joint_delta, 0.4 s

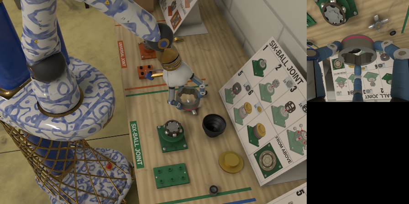R joints 16 13 45 126 -24 24 -33, 457 189 176, 34 17 -93, 14 96 23, 71, tips 0 -46 146, 39 21 146, -35 20 146. Torso joints 589. Base. Camera 659 -390 867, -32 56 -77, 87 50 0

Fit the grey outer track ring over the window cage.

R490511418555450464566485t501523495i473479490m517486494 B500500500
